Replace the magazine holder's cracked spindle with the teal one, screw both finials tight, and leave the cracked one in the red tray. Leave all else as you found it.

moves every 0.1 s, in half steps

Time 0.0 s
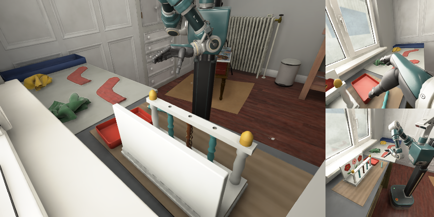C533 R502561426440554441420463547096t515488623i521606624m504606625r487607622l472604602e503484446

R503500502
R503494502
R502480501e500482500
R502462501e500464500
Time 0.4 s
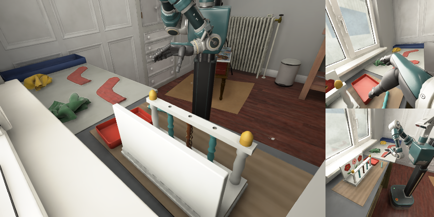C533 R502559426440554441420463547096t515488623i521606624m504606625r487607622l472604602e502483447

R502450501e499452502
R504446501e496450505
R503450502e498454503
R502456501e500458500
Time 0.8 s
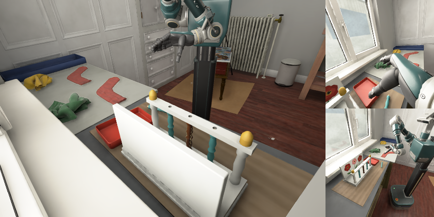C533 R502549426440554441420463547096t515488623i521606624m504606625r487607622l472604602e502473447

R502468501e503466492
R503482500e504480491
hold
hold
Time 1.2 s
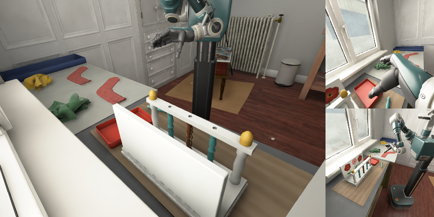C533 R502545426440554441420463547096t515488623i521606624m504606625r487607622l472604602e503468446

hold
hold
R503498502
B501504498
B502511494
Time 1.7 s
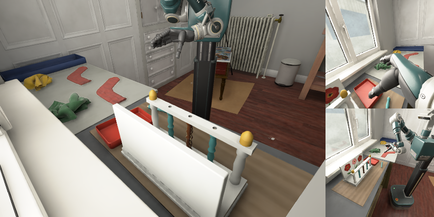C533 R502545426440554441420463548096t515488623i521606624m504606625r487607622l472604602e503468446

B503521488
B505530483
B507538479
B508545475
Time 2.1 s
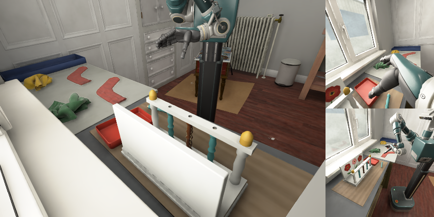C533 R508545423438554444422463551096t515488623i521606624m504606625r487607622l472604602e510468443

B509551472
B510557468
B511561466
B512564464
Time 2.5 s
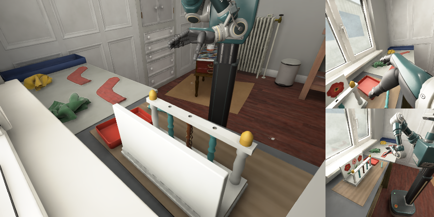C533 R520545416433554450427463558096t515488623i521606624m504606625r487607622l472604602e524468435

B513566463
B513567462
B513567462
B512565464
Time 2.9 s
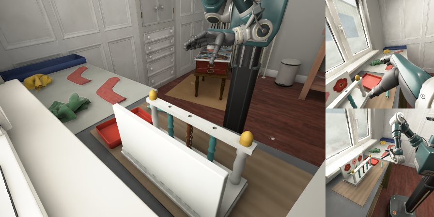C533 R533545405428554457434463565096t515488623i521606624m504606625r487607622l472604602e539468425

B512563465
B511558467
B510553470
B508547474
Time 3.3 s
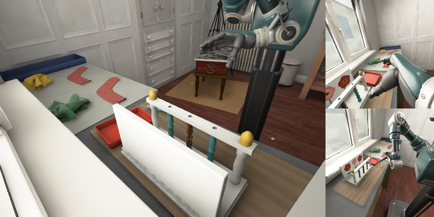C533 R545545395424554464440463571096t515488623i521606624m504606625r487607622l472604602e552468414

B507540478
B505532482
B504524486
B502515491
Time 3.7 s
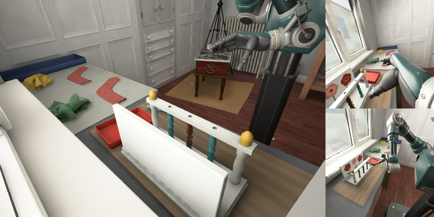C533 R551545388422554469444463574096t515488623i521606624m504606625r487607622l472604602e559468407

hold
hold
hold
B500501500
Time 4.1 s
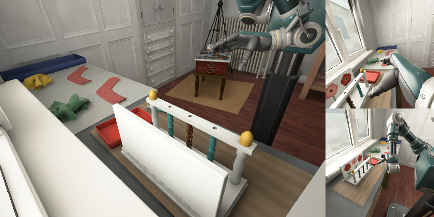C533 R551545388422554469445463575096t515488623i521606624m504606625r487607622l472604602e559468407

Ri501500500r500492501l500499501
Ri502500500m501500500r500462496l502480507
Rm502500500r502437471l505448498
Ri502500500m502500500r502447450l507438471
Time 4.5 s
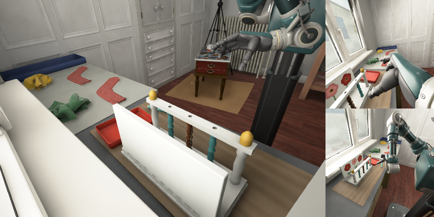C533 R551545388422554469445463575096t515488623i523605624m505606625r487565615l474579609e559468406

Rr502475452l505460452
Rl502487464
Rl500500483
hold
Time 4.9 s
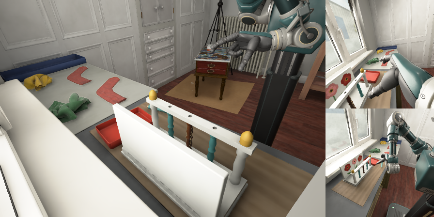C533 R551545388422554469445463575096t515488623i524605624m506606625r490540568l478538563e559468406

Rr501500498l500501497
R508504496497498498500
R514510491493498492500r500500499
R522518484489496484500e479516502
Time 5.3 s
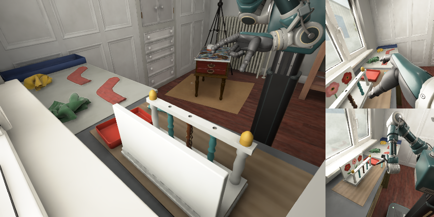C533 R552546387424556467443466575096t515488623i524605624m506606625r490540566l478539560e559468406

R530524477484494478500l501500500e468524503
R537528471477492470500e461530505
R547530465472492464500e458536506
R555528461467494457500e453544509
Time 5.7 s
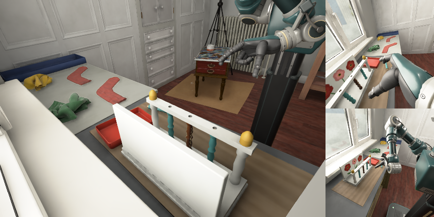C533 R558551382435563457436486575096t515488623i524605624m506606625r490540566l479539560e552474407

R560526457462500451500e445552513
R560520457457508445500e440562520
R555514461451520438500e430574530
R544506465450536430500e426588542
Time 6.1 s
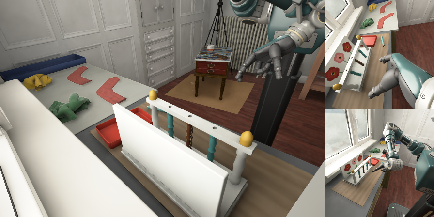C533 R572557371460567437445537575096t515488623i524605624m506606625r490540566l479539560e540487410

R529500472451554425500e422598554
R509494474453568422500e427604567
R490490477457578420500e430614583
R469486482460586420500e440612595
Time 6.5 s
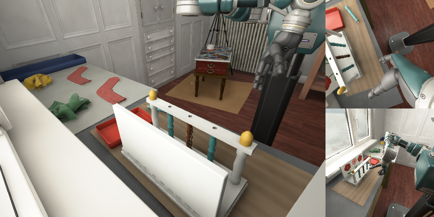C533 R576556365466565432511575566096t515488623i524605624m506606625r490540566l479539560e525508423

R447484490465592423500e453608605
R428484499470596427500e463606615
R408486509473598430500e478596622
R394490520478600433500e489582627
